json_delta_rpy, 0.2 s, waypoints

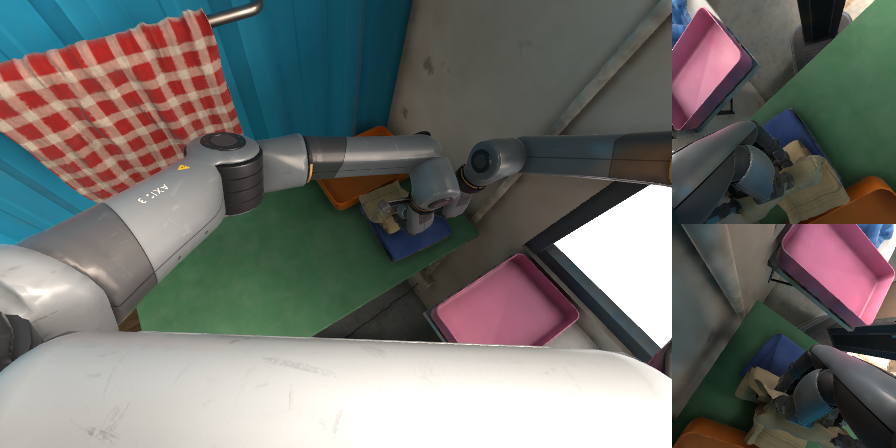R 540 -240 115, 61 41 -68, -67 -18 -71, 0, tips 15 41 122, 24 56 125, 6 57 125, -13 51 122. L 488 -139 120, 68 29 -67, 52 46 73, 1, tips 16 -39 123, 24 -56 125, 6 -57 125, -13 -53 122. Base. Head 2 62. Camera 115 2 741, 47 2 -88, 4 -100 0

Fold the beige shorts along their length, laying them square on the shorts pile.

{"right": {"position": {"x": -7.2, "y": -4.3, "z": -5.6}, "rotation": {"roll": 0.8, "pitch": -1.5, "yaw": 0.0}, "thumb": {"thumb_x": 5.4, "thumb_y": 26.4, "thumb_z": -13.0}, "index": {"index_x": -1.9, "index_y": -18.4, "index_z": -8.1}, "middle": {"middle_x": 0.0, "middle_y": -9.8, "middle_z": -5.1}, "ring": {"ring_x": -0.1, "ring_y": -1.4, "ring_z": -0.7}}, "left": {"position": {"x": -8.2, "y": -3.5, "z": -5.7}, "rotation": {"roll": 0.6, "pitch": -0.9, "yaw": 0.0}, "grip": 0.00, "thumb": {"thumb_x": 5.1, "thumb_y": -29.3, "thumb_z": -14.1}, "index": {"index_x": -2.0, "index_y": 18.5, "index_z": -8.1}, "middle": {"middle_x": 0.0, "middle_y": 10.3, "middle_z": -5.0}, "ring": {"ring_x": 0.0, "ring_y": 2.9, "ring_z": -1.1}}, "head": {"pan": -0.1, "tilt": -0.2}}
